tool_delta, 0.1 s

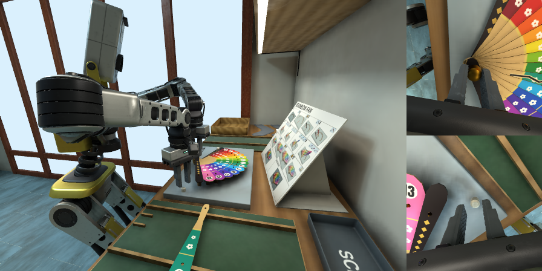R -78 306 546, 0 100 0, -71 0 -70, 25. L -41 290 754, 0 100 -1, 91 0 -42, 19. Base. Camera 1186, -1 27 96, 100 4 0

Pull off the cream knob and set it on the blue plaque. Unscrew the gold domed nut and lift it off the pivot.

R500500500 L501499500500500444494 B500500500
